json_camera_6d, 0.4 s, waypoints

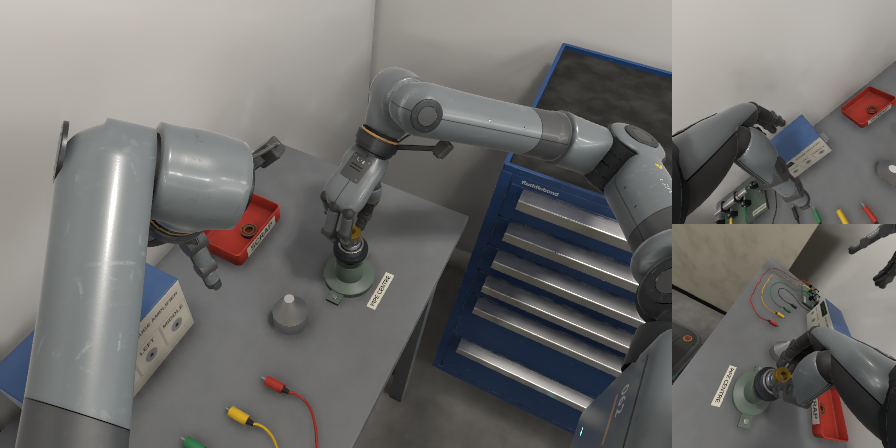R 28 10 844, -2 63 77, -67 56 -48, 20, tips 16 29 123, 25 66 124, 6 67 124, -14 43 56. L -186 35 597, -1 64 77, 85 42 -33, 96, tips 17 13 122, 29 -106 123, 6 -107 125, -18 -107 121. Base. Camera 1633, 1 -64 -77
{"right": {"position": [0.028, 0.010, 0.844], "rotation": [0.738, 0.529, -0.418, -0.674, 0.564, -0.477], "gripper": 0.020, "thumb": [0.016, 0.029, 0.123], "index": [0.025, 0.066, 0.124], "middle": [0.006, 0.067, 0.124], "ring": [-0.014, 0.043, 0.056]}, "left": {"position": [-0.186, 0.035, 0.597], "rotation": [0.533, -0.645, 0.547, 0.846, 0.417, -0.332], "gripper": 0.096, "thumb": [0.017, 0.013, 0.122], "index": [0.029, -0.106, 0.123], "middle": [0.006, -0.107, 0.125], "ring": [-0.018, -0.107, 0.121]}, "base": [0.000, 0.000, 0.000]}

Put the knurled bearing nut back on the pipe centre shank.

{"right": {"position": [0.030, 0.013, 0.844], "rotation": [0.003, 0.767, -0.642, -1.000, -0.009, -0.016], "gripper": 0.005, "thumb": [0.021, 0.057, 0.112], "index": [0.024, 0.051, 0.120], "middle": [0.006, 0.053, 0.119], "ring": [-0.013, 0.042, 0.057]}, "left": {"position": [-0.187, 0.035, 0.597], "rotation": [0.532, -0.645, 0.548, 0.846, 0.417, -0.331], "gripper": 0.096, "thumb": [0.017, 0.013, 0.122], "index": [0.029, -0.106, 0.123], "middle": [0.006, -0.107, 0.125], "ring": [-0.018, -0.107, 0.121]}, "base": [0.000, 0.000, 0.000]}
